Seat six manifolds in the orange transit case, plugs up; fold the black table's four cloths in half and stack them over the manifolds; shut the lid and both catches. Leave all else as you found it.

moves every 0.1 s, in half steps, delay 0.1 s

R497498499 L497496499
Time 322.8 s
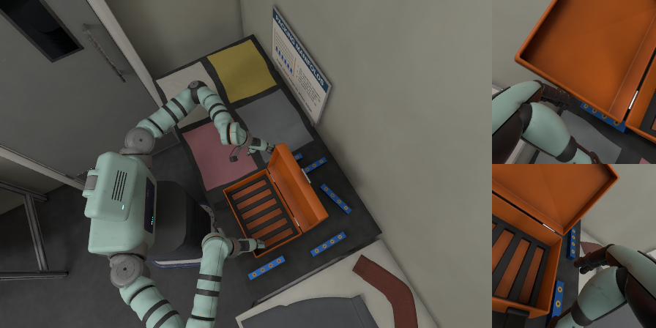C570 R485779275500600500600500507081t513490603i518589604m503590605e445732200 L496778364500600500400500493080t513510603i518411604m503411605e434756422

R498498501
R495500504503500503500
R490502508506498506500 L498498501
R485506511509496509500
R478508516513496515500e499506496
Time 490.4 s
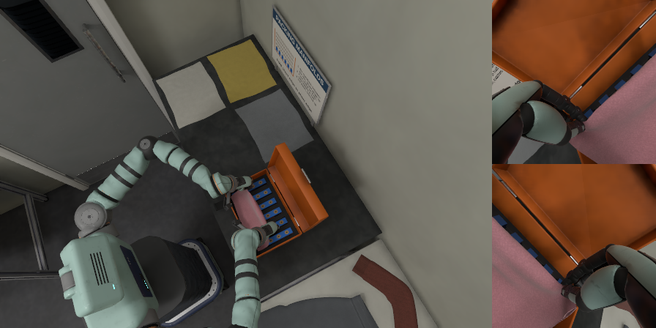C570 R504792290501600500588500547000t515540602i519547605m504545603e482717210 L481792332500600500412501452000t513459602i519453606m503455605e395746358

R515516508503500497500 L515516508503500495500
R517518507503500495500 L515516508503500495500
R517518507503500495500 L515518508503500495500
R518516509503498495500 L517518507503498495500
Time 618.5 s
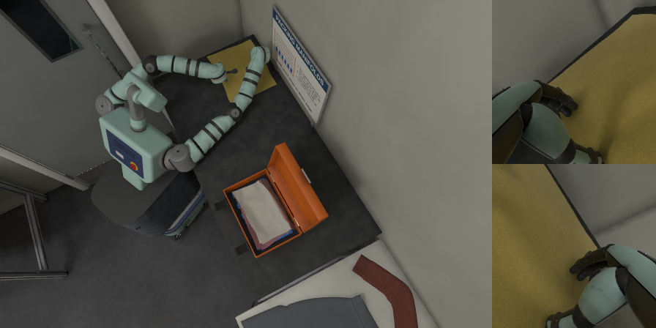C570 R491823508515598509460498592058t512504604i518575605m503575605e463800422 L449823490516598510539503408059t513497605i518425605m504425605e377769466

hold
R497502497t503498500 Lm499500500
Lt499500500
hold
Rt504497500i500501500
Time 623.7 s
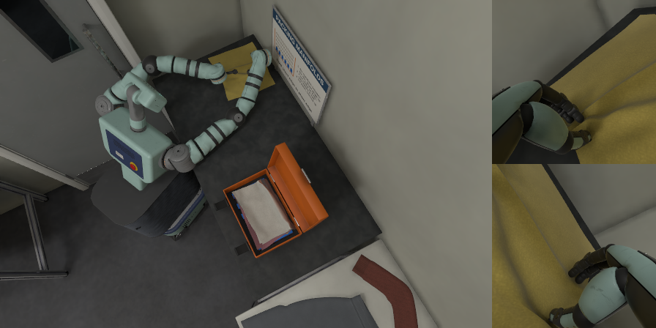C570 R492823505514598511460496592045t512511604i518568605m504569605e467803418 L449823490516598511539504408016t513472604i517448604m503437605e377769466

Rt502521497i500488498m500494499
Rt503532492i500481496m500490498
Rt503530491i500484496m500490498
Rt502516495m500491499
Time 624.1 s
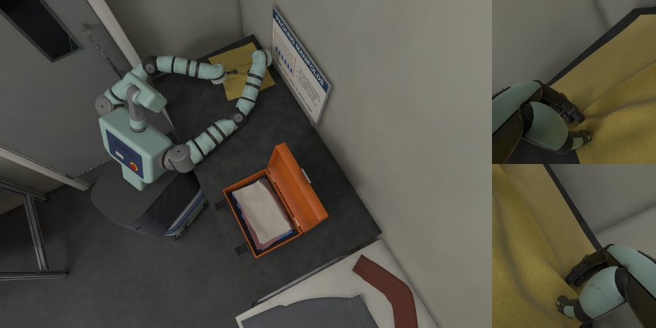C570 R493824505514598511460496592012t514532601i518553603m504561604e467803418 L449823490516598511539504408016t513472604i517448604m503437605e377769466

Rt500501501i500497500
R497498497502500499500t499494503i500500501m500499501
Rt499492503i500502501
R497500497501500502500t499488504i500505502m500503502
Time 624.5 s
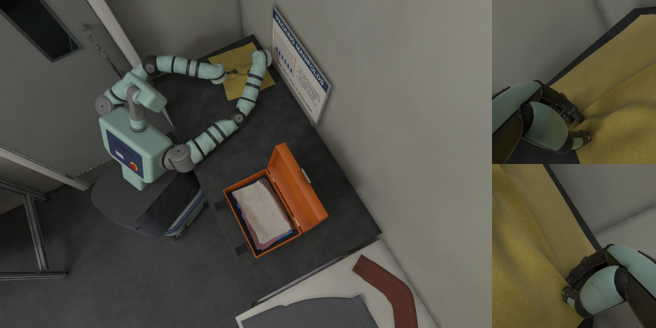C570 R492824505514598512460495591004t514536600i518550603m504555604e467804418 L449823490516598511539504408017t513472604i517448604m503437605e377769466

Rt499486504i500508503m500503502
Rt499487503i500509502m500503501
Rt499487502i500509501
Rt500487502i500508501
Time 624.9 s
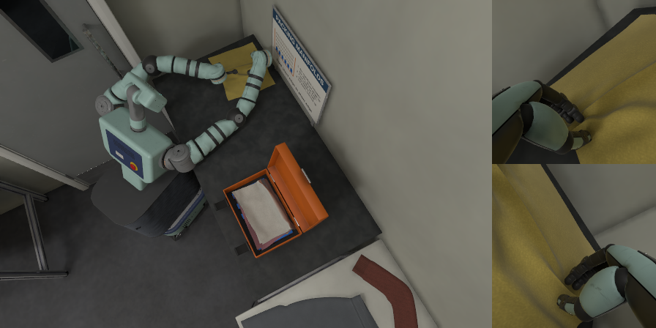C570 R492823505513598512460494591017t513527603i517556605m504559605e467804417 L449823490516598511539504408017t513472604i517448604m503437605e377769466

Rt500486502
Rt500486502
Rt500486502
Rt501486502i500499500
Ri500498500
Rt501487502i500497500
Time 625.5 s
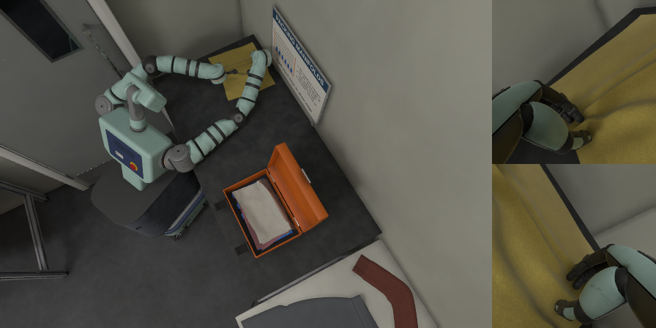C570 R492823505513598512460494591026t512521604i517561606m504559605e467804418 L449823490516598511539504408017t513472604i517448604m503438605e377769466

Rt501487501
Lt500502500i500497501
R501506496499500498500t502487501 Lt499504500i500495501
R501506496497500499500t501498500i500497499m500499499 Lt499506500m500504500
Rt502511498i500491498m500496499 Lt500506501i500494501m500505501
Rt503521494i500486496m500493498 Lt500503501i500496501m500504501
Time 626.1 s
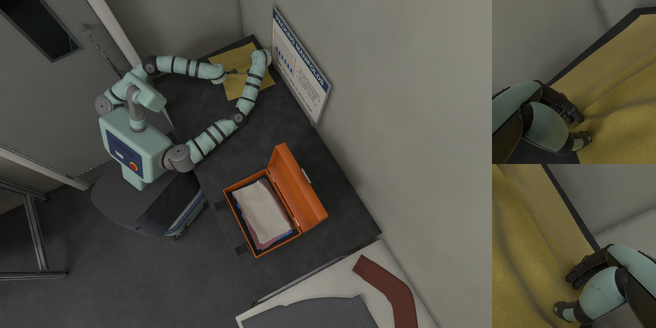C570 R492823505514598511460495591026t512520604i517559605m504559605e467803418 L449823490516598511539504408018t513474604i517448604m504438605e377769466

Rt503527490i500483494m500491497 Lt500495499i501500500m500501500
Rt503524490i499486495m500492497 Lt501485496i500507499m500504499
R497502499502500499500m500494499 Lt502476491i500513496m500508498
R497502499t502512495i499488496m500496500 Lt503475489i499515494m500510498
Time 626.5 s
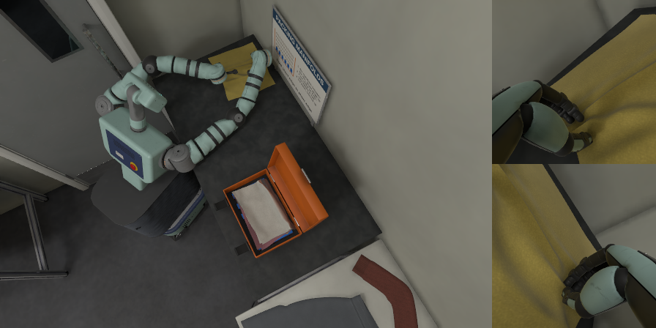C570 R492824505514598511460495591000t513538599i518548603m504550602e467804418 L449823490515598511539504408016t513472604i518449604m504438605e377769466

Rt503512495i500487495m500496500 L499504496500498500500i499512495m500510498
Rt503513494i500486494m500496499 Lt502482491i499513494e508516504
Rt503514493i500485494m500496499 Li499514494m500507498
Rt503515493i500484494 Lt503481491i500515494
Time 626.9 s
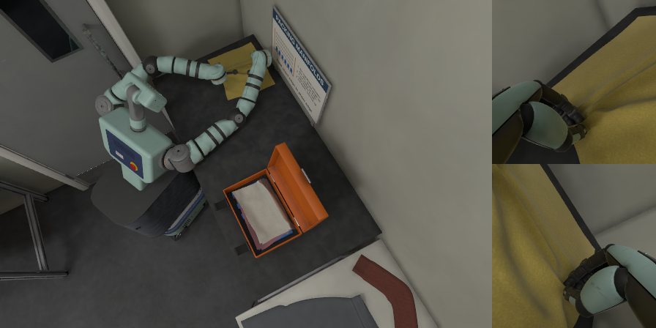C570 R492823505514598512460494591000t513539600i517547603m503545602e467804418 L449823490515598512540505408002t513463601i517452604m504444603e377770466

R499502498500500500500m500497499 Lm500506499
Rm501496499 Lt503481490i500516493
R496502495t500488506i499507502m500503503 L497502499500500500500t502480490m500506499e503516509
R496502495500500500500t500492506m500500503 Li499517492e504518511
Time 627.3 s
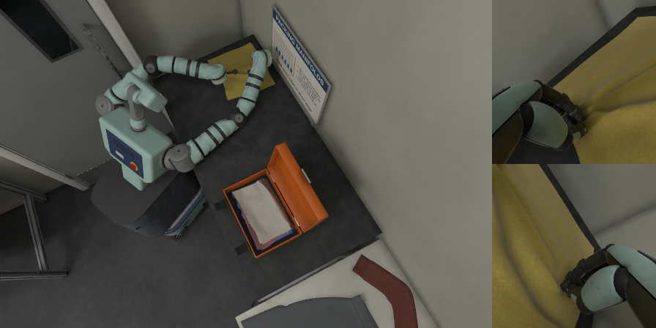C570 R492823505514598512460494591000t512543598i519542603m503545602e467804418 L449823490515598512540505408002t514463602i518452604m504445603e377770466

R497502497i499506502m500499502 Li503517493m500506498
Rt502498503m500496501
Rt502502501i500504502m500495500
Rt502503500m500494499 Lt505480489i502518492
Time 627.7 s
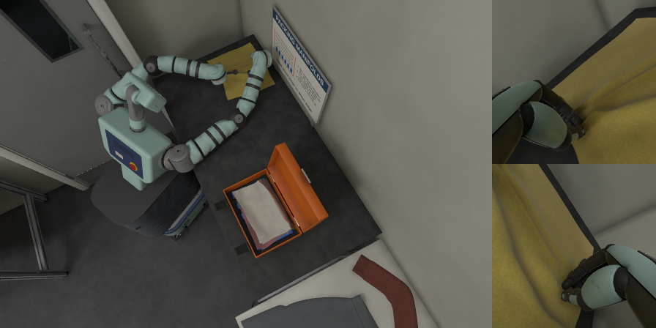C570 R492823504513598512460494591000t511537604i518546604m503545606e467804417 L449823490515598512540505408001t511463602i514451604m504447603e377771468

Rt502506499i499500500m500497498
Rt503515494i499492497m501494496 Lt504479489i500518492m500506498
Rt504525488i499486494m501490495
Rt505529484i499484492m501489494 Li495513494
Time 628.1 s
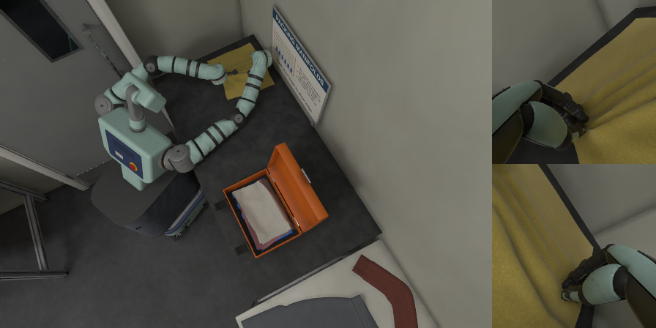C570 R493823504514598512460494591000t511538605i517546604m503543606e467804417 L449823490515598512540505408000t511460601i522456604m504447603e377771468

Li497515493
hold
Rt505523486i498488494 Lt507481490
Rt504515490i498490495 Lm500507498
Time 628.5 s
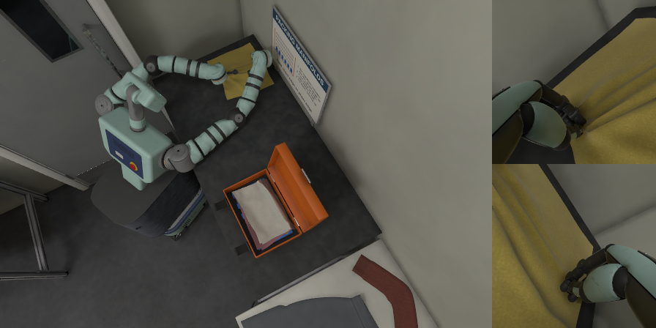C570 R492824505513598512460494591000t512550600i519541602m503538604e467804417 L449823490515598512540505408000t508460601i517454604m503447603e377771468

Rt504512492 Li500516492
L497502499
hold
R497496497m500499500
R497490497
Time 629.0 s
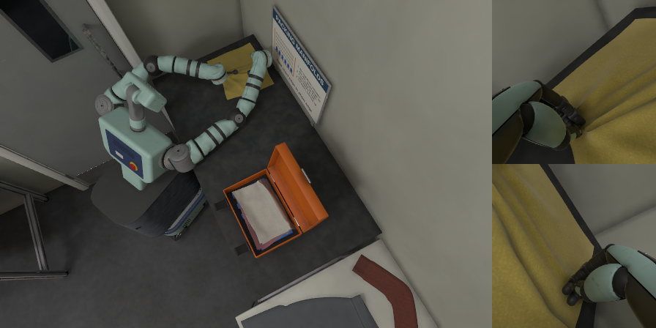C570 R492824505513598512460494591000t510552599i515540601m504534601e467804417 L449823490515598512540505408000t508460601i517454604m503447603e377771467

hold
R495494497
L496498499
hold
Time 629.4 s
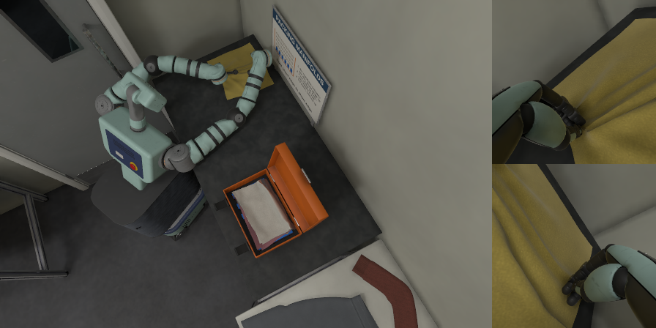C570 R493823505513598512460494591000t509552598i516540602m504534601e467803417 L449823490515598512540505408000t508460601i517454604m503447603e377771467

L497498499
hold
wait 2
R492494496t506509495i501492497m501500500
R491488497497502499500t504498501i501497500m500504502
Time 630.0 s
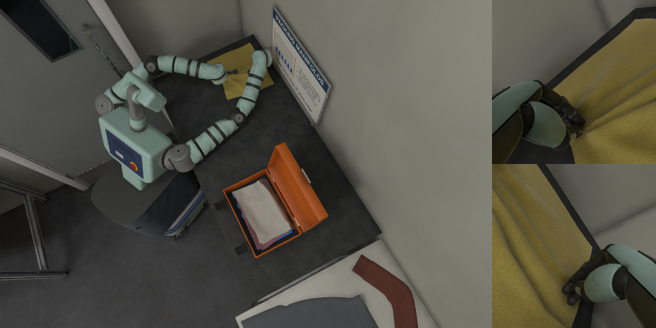C570 R492823505513598512460494591000t510552598i516540602m504534601e467803417 L449823490515598512540505408000t508460601i517454604m503447604e377771467

Rt502480506i502509502m499515504
Rt499475507i502513502m499514503
Rt500475508m498514503
Rt500477507i502513503
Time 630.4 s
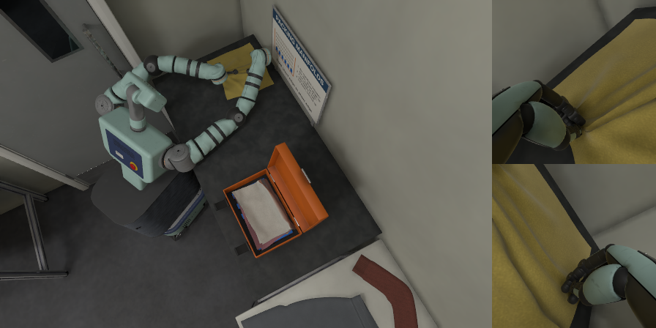C570 R492822505514598511460495592000t512550598i518541601m504536599e467803417 L449823490515598512540505408000t508460601i517454604m503447604e377771467

Rt499477507i502511503m498513505
Ri502510503m498513505
Rt498476507
Ri502510504m498513505
Rt497476506i503510503m498514506
Ri503511504
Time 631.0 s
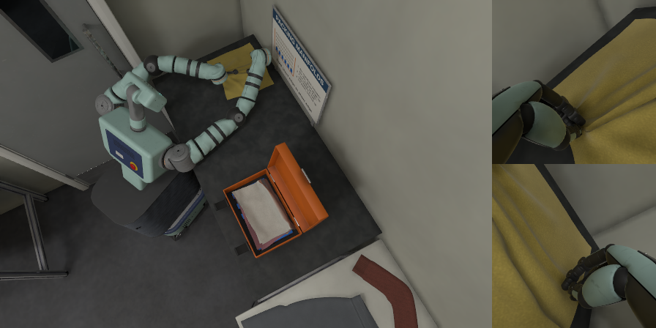C570 R492822505514598511460495592000t512548598i519543601m503540598e467803417 L449823490515598512540505408000t508460601i517454604m503447604e377771467

Rt496477506m499512506
Rt499487502i501506502m500506502
R495496497t500494501i499504501m501504501
Rt501496500
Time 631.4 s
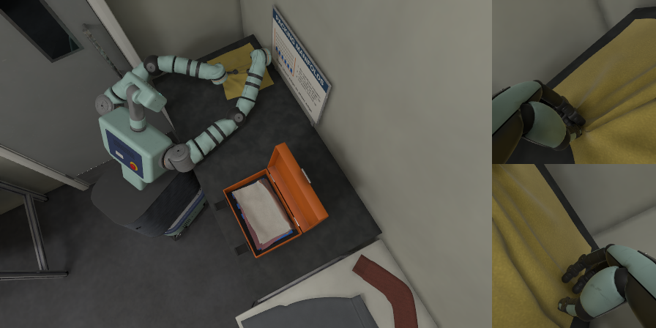C570 R492822505514598511460495592017t509525604i522555605m502554604e467803417 L449823490515598512540505408000t508460601i517454604m503447604e377771467

R496498499t502496500i499504500m501504500
R496498499t502498500i498502500m501502500
R493496498499500498500t501495500i498505500m500505500
Rt501497500i497504500m500503500
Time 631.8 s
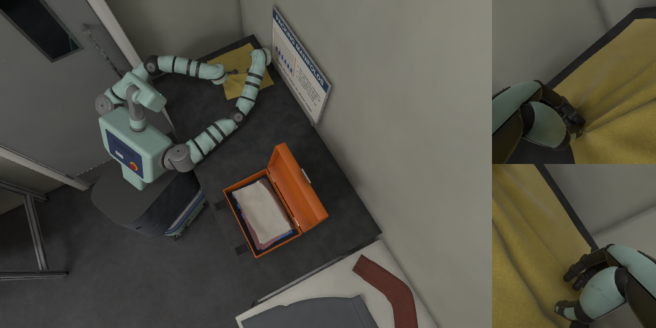C570 R492822505514598511460495592024t511521604i520558605m503557605e467802418 L449823490515598512540505408000t508460601i517454604m503447604e377771467

R496498499t501494500i498507499m500506500
R496498499498500501500t501498500i499502500m500502500
Rt501494500i500505500m500506500
Rt501497500i500502500m500503500
